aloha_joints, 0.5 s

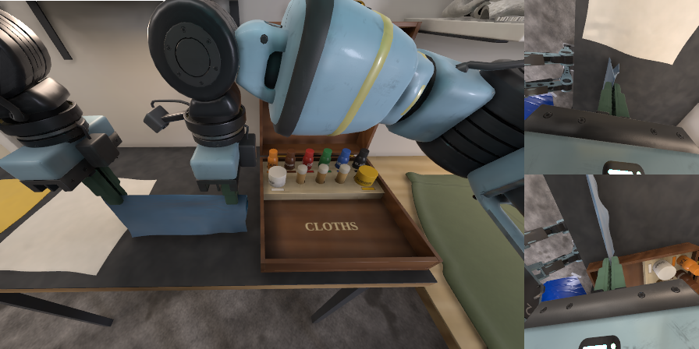R joints 137 4 -79 94 104 -101 1, 426 52 127, 1 -1 -100, 100 1 1, 3. L joints 141 57 -83 120 -71 103 -23, 425 255 127, 1 -1 -100, 100 2 1, 3. Torso joints 306. Base. Head 0 43. Camera 228 0 361, 73 0 -68, 0 -100 0
[2.455, 0.998, -1.447, 2.093, -1.237, 1.794, -0.406, 0.03, 2.391, 0.075, -1.386, 1.632, 1.812, -1.761, 0.020, 0.02, 0.306, 0.000, 0.000, 0.000, -0.001, 0.752]

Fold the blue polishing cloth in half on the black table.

[2.544, 1.045, -1.412, 2.204, -1.109, 1.828, -0.312, 0.05, 2.488, 0.077, -1.380, 1.731, 1.930, -1.731, 0.133, 0.04, 0.304, 0.000, 0.000, 0.000, -0.001, 0.751]
